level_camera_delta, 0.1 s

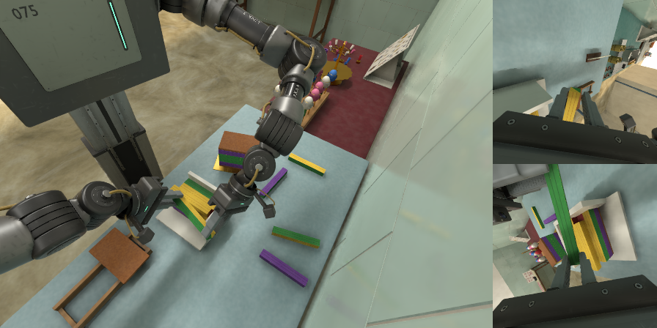R -158 562 313, 51 70 49, -51 71 -48, 18. L -55 561 227, -51 71 -49, -51 -71 -49, 28. Base. Camera 741, 4 79 61, 100 -5 0

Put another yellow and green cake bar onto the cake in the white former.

R500500500500500500498 L500500500500500500511
